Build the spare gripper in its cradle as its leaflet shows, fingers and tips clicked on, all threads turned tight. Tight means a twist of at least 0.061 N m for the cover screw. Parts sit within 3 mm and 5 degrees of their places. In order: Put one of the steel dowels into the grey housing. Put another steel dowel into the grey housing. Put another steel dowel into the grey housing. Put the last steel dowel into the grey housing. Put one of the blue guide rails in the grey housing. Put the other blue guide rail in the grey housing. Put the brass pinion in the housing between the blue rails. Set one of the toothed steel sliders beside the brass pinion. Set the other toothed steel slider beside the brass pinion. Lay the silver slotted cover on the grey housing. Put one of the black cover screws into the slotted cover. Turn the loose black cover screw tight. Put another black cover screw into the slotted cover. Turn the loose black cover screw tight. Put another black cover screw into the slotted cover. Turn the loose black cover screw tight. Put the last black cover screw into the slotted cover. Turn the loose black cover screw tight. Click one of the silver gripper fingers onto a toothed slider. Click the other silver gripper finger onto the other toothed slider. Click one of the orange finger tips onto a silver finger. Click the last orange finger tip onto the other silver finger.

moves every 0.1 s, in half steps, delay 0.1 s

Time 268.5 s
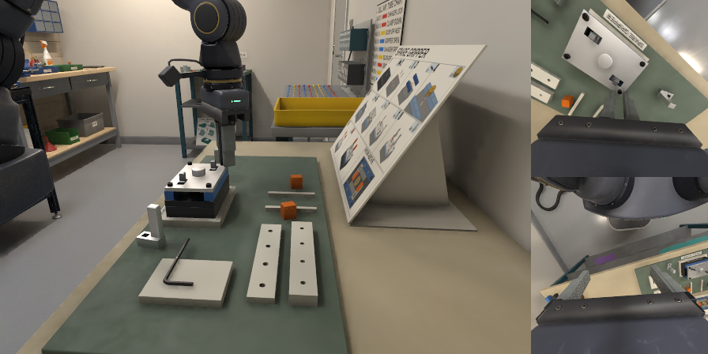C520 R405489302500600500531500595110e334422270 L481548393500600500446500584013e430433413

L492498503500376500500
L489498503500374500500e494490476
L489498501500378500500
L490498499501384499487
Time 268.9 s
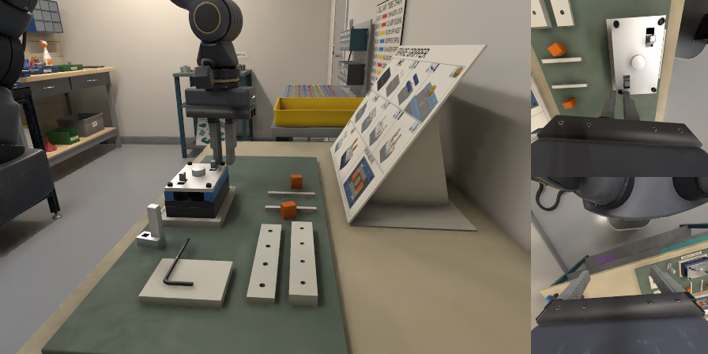C520 R405489302500600500531500595110e334421270 L480548394500600500401500513013e429431407

L494498498501428499500
L497498500500470500500
hold
L499500501
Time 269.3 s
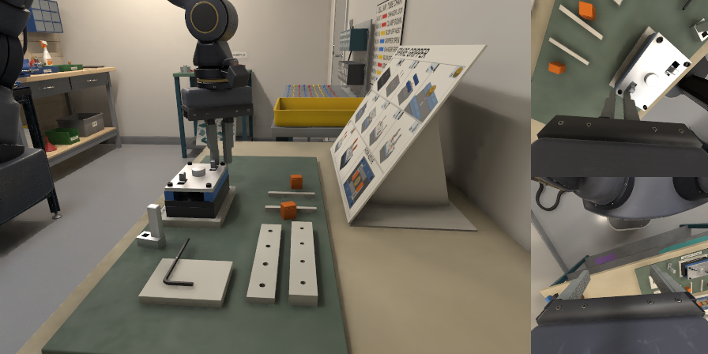C520 R405489302500600500531500595110e334421270 L479548394500600500409500459013e428430403

hold
L500500500500508500500
L501500501500548500500
L506500502500594500500
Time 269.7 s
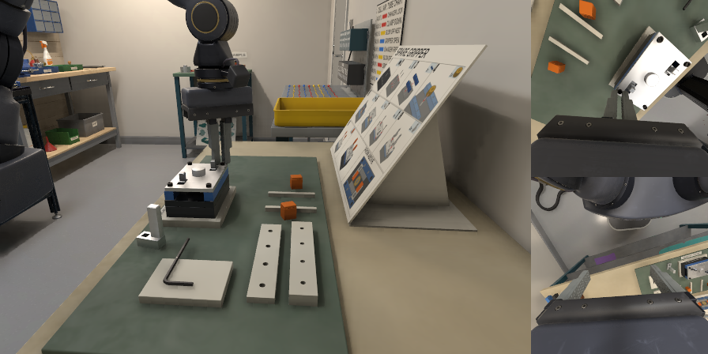C520 R405489302500600500531500595110e334421270 L478548394500600500408500460007e428430403

L507500501499620499500
L507500498499626499500
L505500497500624500500
L505500497501624499500
